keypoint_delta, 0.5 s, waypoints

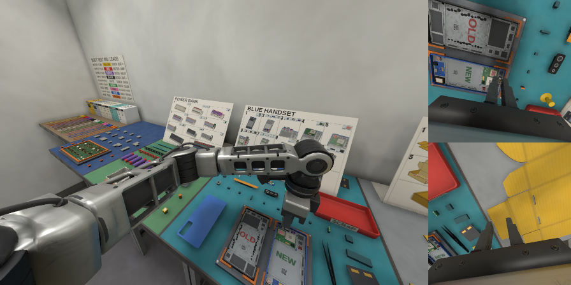R 446 337 102, 0 100 0, 76 0 -65, 29. L 200 372 252, -1 100 0, 51 0 86, 9. Base. Camera 421, 0 46 89, 100 0 0

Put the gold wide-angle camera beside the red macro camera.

L527517463495500492504500507 B500500500
